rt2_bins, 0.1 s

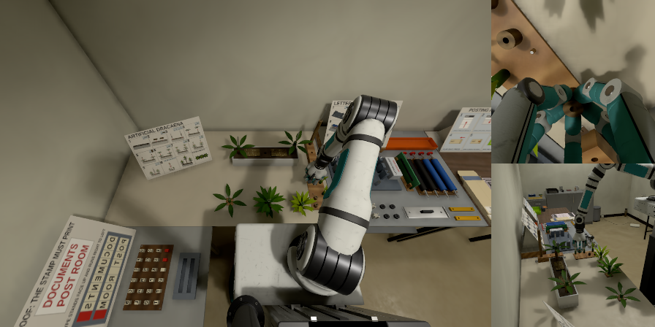R 522 -196 86, 0 0 -100, 100 0 0, 16, tips 0 -16 146, 14 -5 145, 9 13 146, -9 13 146, -14 -5 145. Base. Head 0 57. Camera 13 185 1049, 54 0 -84, 0 -100 0

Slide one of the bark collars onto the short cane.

0 133 140 141 128 128 128 254 128 128 128 128 128 128 128 128 128 128 128 128 128 128 128 128 128 128 128 128
